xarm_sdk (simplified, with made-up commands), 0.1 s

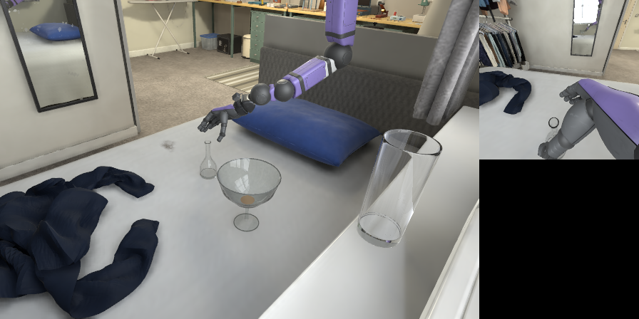R 334 -219 185, 63 -3 -78, -3 -100 1, 93, tips 15 -8 122, 21 102 120, 4 103 123, -12 104 120, -28 100 99. Base. Camera 986 551 693, -62 -58 -53, -70 71 3
arm.set_servo_cartesian([333.8, -218.9, 185.2, 179.4, -38.7, -1.5])
arm.set_gripper_position(850)
arm.move_thumb(14.9, -8.4, 121.8)
arm.move_index(21.2, 102.0, 119.5)
arm.move_middle(3.7, 103.3, 123.0)
arm.move_ring(-12.1, 104.3, 119.8)
arm.move_little(-28.0, 100.3, 99.1)
base.move(0.0, 0.0, 0.0)

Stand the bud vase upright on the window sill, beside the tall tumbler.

arm.set_servo_cartesian([334.8, -218.7, 168.2, 179.4, -38.7, -1.4])
arm.set_gripper_position(783)
arm.move_thumb(14.9, -2.4, 121.7)
arm.move_index(21.2, 98.0, 120.5)
arm.move_middle(3.7, 98.3, 123.0)
arm.move_ring(-12.1, 100.3, 119.8)
arm.move_little(-28.0, 97.3, 101.1)
base.move(-0.2, 0.0, 0.0)
